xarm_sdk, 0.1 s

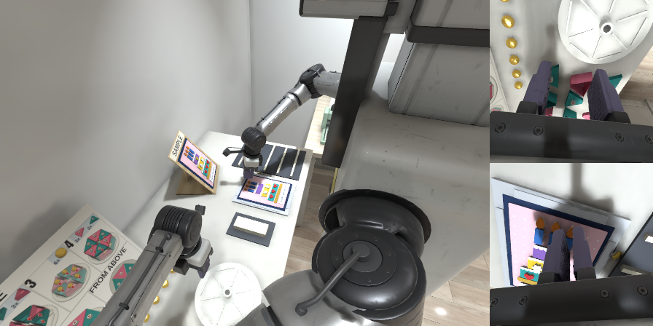R 409 -271 53, 10 17 -98, 48 -87 -10, 8. L 354 193 183, 0 0 -100, -100 -6 0, 44. Base. Camera 111 383 763, 32 -67 -67, -92 -40 -4
right.set_servo_cartesian([408.6, -271.2, 52.9, -174.0, -9.5, 27.7])
right.set_gripper_position(75)
left.set_servo_cartesian([353.7, 192.7, 183.4, 180.0, -0.1, -86.4])
left.set_gripper_position(401)
base.move(0.0, 0.0, 0.0)

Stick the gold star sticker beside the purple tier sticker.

right.set_servo_cartesian([402.8, -293.2, 54.6, -171.1, -15.3, 46.1])
right.set_gripper_position(298)
left.set_servo_cartesian([353.9, 192.7, 183.5, 180.0, 0.0, -86.4])
base.move(-0.1, 0.0, 0.0)
